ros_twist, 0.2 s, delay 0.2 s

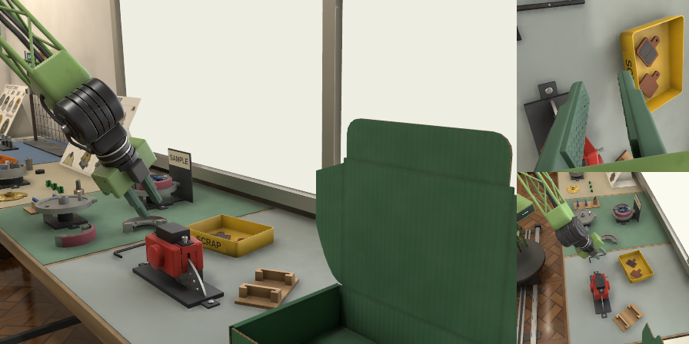R 921 54 102, 23 48 -85, 43 73 53, 29. Base. Camera 1285 -922 395, -15 97 -21, 99 15 -2

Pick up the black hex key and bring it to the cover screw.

twist: {linear: {x: -0.059, y: 0.075, z: -0.055}, angular: {x: 0.65, y: 0.79, z: -1.64}}
gripper: {position: 0.032}
cmd_vel: {linear: {x: 0.000, y: 0.000}, angular: {z: 0.00}}
